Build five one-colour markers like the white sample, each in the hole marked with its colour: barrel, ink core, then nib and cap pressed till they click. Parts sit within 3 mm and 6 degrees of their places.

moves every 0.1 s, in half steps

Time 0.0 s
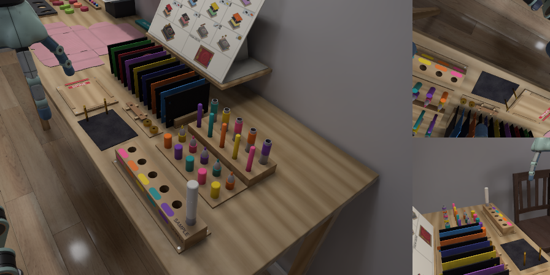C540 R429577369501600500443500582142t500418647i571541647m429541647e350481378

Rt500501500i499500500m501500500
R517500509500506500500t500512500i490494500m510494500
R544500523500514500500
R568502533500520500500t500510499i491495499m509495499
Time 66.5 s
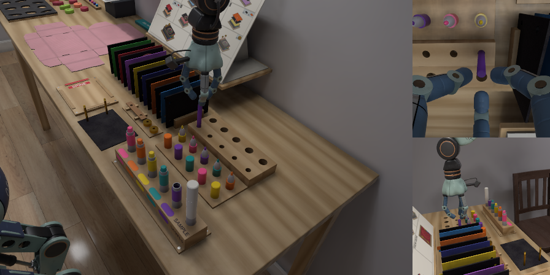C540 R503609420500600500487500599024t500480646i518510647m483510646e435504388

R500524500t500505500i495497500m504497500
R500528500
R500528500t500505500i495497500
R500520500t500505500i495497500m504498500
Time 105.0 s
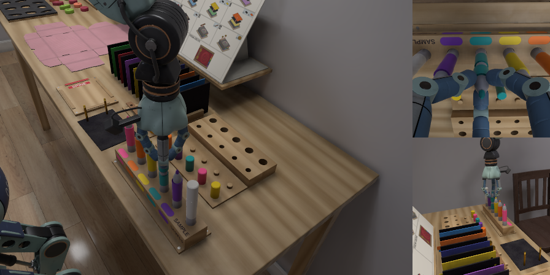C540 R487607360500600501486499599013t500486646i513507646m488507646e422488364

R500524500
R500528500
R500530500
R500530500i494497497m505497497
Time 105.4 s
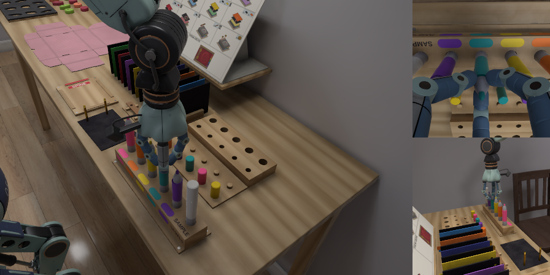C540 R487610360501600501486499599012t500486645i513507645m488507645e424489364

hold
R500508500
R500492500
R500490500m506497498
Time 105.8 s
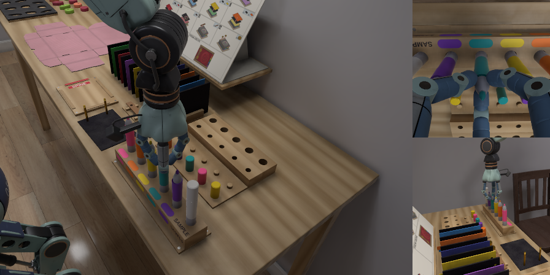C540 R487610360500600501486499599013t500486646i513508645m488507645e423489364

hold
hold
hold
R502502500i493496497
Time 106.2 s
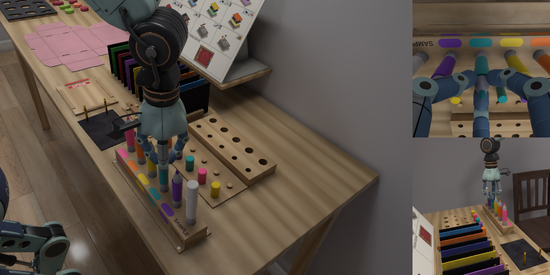C540 R487609360500600501486499599012t500486646i513508646m488507646e423488364

R502504500t500503499i495497498m504498498
Rt500501499i498499499m501499499
Rt500499500i501501500m499501500
R500496500t500497500i503502500m497502500
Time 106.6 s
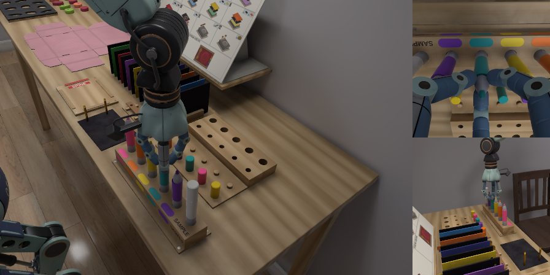C540 R487609360500600501486499599015t500485646i514508646m487507646e423489364

R500490500t500495500i504502500m496502500
R500468502500508500500m497502500
R500448506500516502500t500496500m497502500
R501454520500524502500m498502501
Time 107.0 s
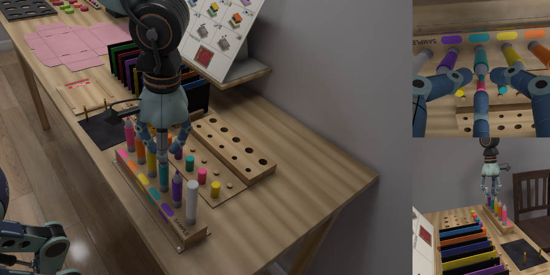C540 R487602361500600502494498600024t500480646i517510646m483510646e420487364

R504474536500530500500t500496501i503502501m496502501
R507490546500534500500
R505498548498534500500i503502500
R505504548498534500500m498501500
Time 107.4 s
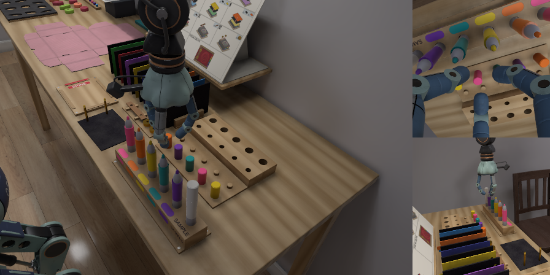C540 R489599371500600501519499598030t500477647i520512647m480511647e418486367

R507506546500534500500m499501500
R507510546500536500500
R505514546500536500500
R505516546500534500500
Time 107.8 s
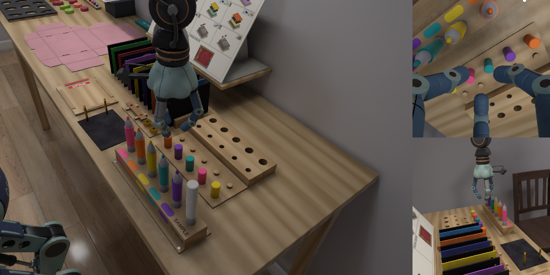C540 R490602381500600500545500590032t500477647i521512646m479512647e420488370

R507520546500534500500
R507528544500534500500
R507538542500534500500
R505554538500534500500
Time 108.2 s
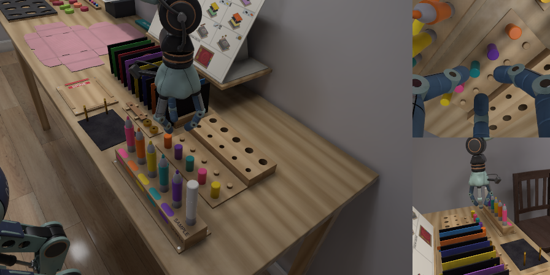C540 R491609390500600500566500575032t500477647i521512646m479512647e425491375

R504564532500534500500
R504566522500528500500
R503560512500520498500
R500538504
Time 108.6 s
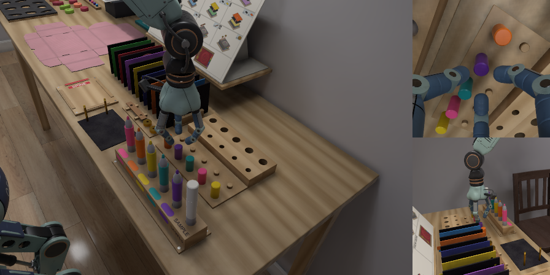C540 R492622394500600499579501562032t500477647i521512646m479512647e432498378

hold
hold
hold
R500514500
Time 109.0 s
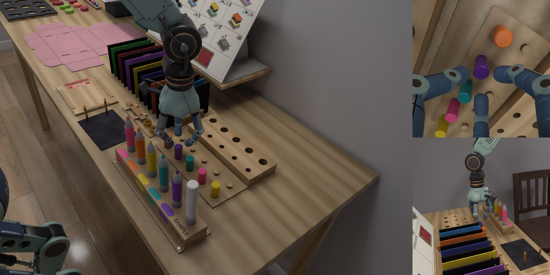C540 R492623394500600500579500562032t500477647i521512646m479512647e433498379

R500530500
R500534500
R500530498t500506500i496498500m504497500
R500520500
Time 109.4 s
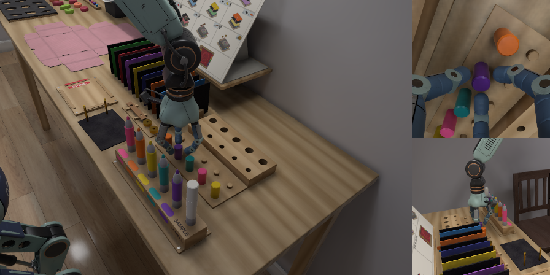C540 R492630394500600500579500562027t500479647i519511646m481511647e436502380

R500512500t500506500m504497500
Rt500506500i496498500m505498500
Rt500506500i496498500m505498500
R500500500t500501500i496498501m505498500
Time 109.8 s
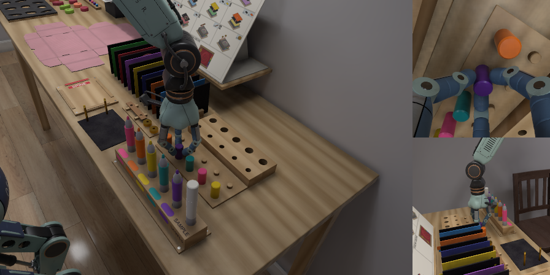C540 R492631394500600500579500562018t500485648i516510647m485509647e437502380

Rt500503499i498498499m503498499
R500498500t500507496i493495496m507496496
R500482500t500512494i488493493m512493493
R500460498t500513494i486492492m514492492
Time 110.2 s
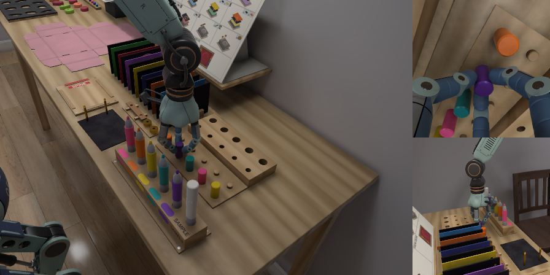C540 R492628394500600500579500562016t500486646i515509647m486508647e436501380

R499432492t500511494
R501410484t500510495
R502404472
R503410458m514493492
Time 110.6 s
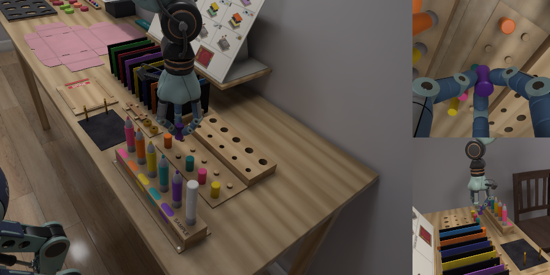C540 R492609389501600500579500562015t500487646i515509646m486507647e427493376

R506422439500502502500
R507434423
R506452411
R505464405
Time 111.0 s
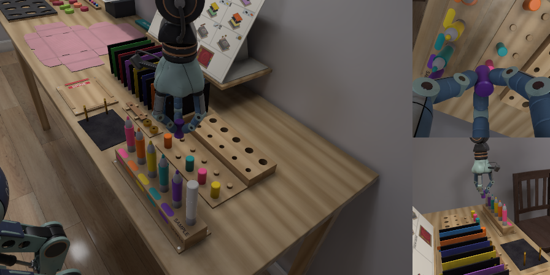C540 R493596372500600500579500561015t500487646i515509646m486507646e421488369

R507476401
R507488401
R506502417
R504510438
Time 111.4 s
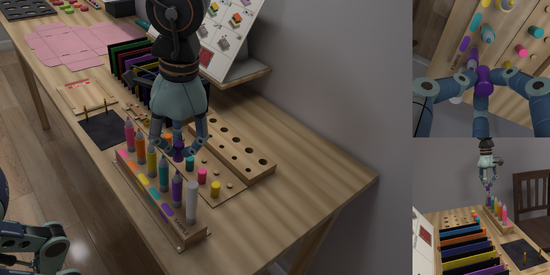C540 R495595353500600500579500561015t500487646i515509646m486507646e421487362

R502508468i486491492m514494493
R501504490
hold
hold
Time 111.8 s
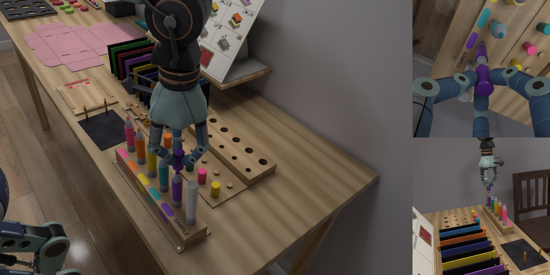C540 R495595351500600500579500561015t500487646i515509646m486508646e422488361

R498512498504500496500
R494522496505500492500
R496528496
R498532498
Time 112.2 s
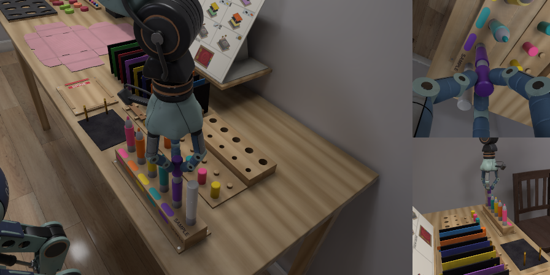C540 R494600350503600502579496561015t500487646i515509646m486508646e422488361

R500530500
R500520500
R500510500
hold
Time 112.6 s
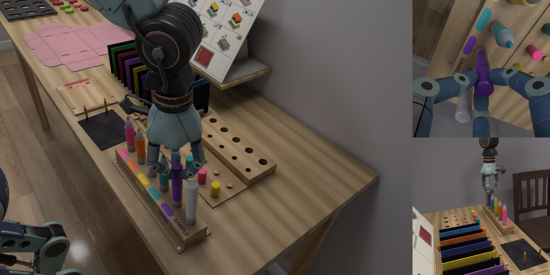C540 R494604350503600502579496561015t500487646i515509646m486508646e424489360

hold
Rt500507497i489494494m511496495
R500498500t500502499i496498498m504499498
R500496500t500499500i501500500m499500500
R502492502t500497500i502501500m497501500
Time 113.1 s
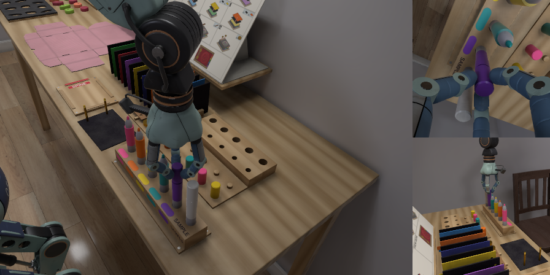C540 R494604350503600502579496561017t500486647i516510647m486509647e424489360

R508470505t500495500i504502500m496502500
R519452515t500490500i507504500m493504500
R544470533498500502500t500492500i504502500m495503500
R570500549498500504500t500496500i501501500m497502500
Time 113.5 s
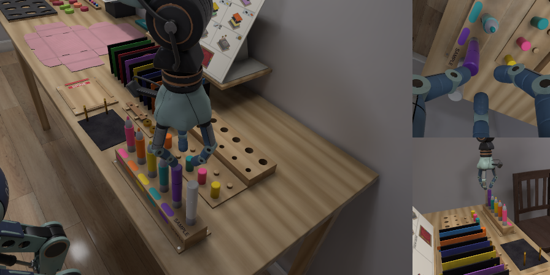C540 R499597354503600502579497561032t500477647i522513647m480511647e424489362

R576536553498500504500
R565562546i499499500
R544580533500500500500
R528592522500500500500
